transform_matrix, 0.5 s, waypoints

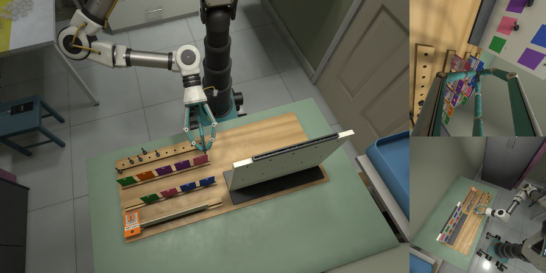R 517 -133 137, 83 5 -56, 56 -5 82, 10, tips 0 -11 199, 11 6 199, -9 5 199. Base. Camera 851 -149 889, -44 3 -90, 13 99 -4
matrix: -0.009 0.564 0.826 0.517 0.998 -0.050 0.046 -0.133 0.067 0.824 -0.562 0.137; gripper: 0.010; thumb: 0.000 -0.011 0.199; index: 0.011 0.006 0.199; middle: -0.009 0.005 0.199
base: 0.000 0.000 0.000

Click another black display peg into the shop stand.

matrix: -0.114 0.125 0.986 0.559 0.993 -0.006 0.116 -0.050 0.020 0.992 -0.123 0.136; gripper: 0.000; thumb: 0.000 -0.002 0.196; index: -0.002 -0.001 0.194; middle: 0.003 -0.002 0.194
